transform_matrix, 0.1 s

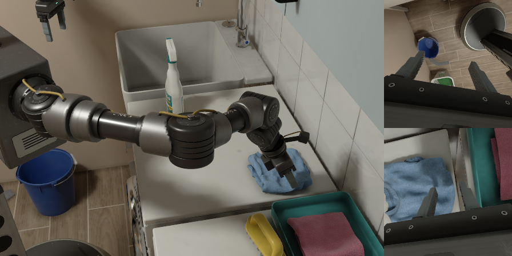R 558 -642 63, 36 -22 -90, -49 -87 2, 44. L 359 258 272, 0 0 -100, -84 -55 0, 88. Base. Camera -286 -1206 995, 52 60 -61, 74 -67 -3
right matrix: 0.795 -0.486 0.364 0.558 -0.433 -0.874 -0.223 -0.642 0.426 0.020 -0.904 0.063; gripper: 0.044
left matrix: 0.549 -0.836 -0.002 0.359 -0.836 -0.549 -0.001 0.258 0.000 0.002 -1.000 0.272; gripper: 0.088
base: 0.000 0.000 0.000

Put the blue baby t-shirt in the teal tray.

right matrix: 0.760 -0.532 0.374 0.556 -0.478 -0.847 -0.232 -0.644 0.440 -0.002 -0.898 0.048
left matrix: 0.549 -0.836 -0.002 0.360 -0.836 -0.549 -0.001 0.258 0.000 0.003 -1.000 0.272
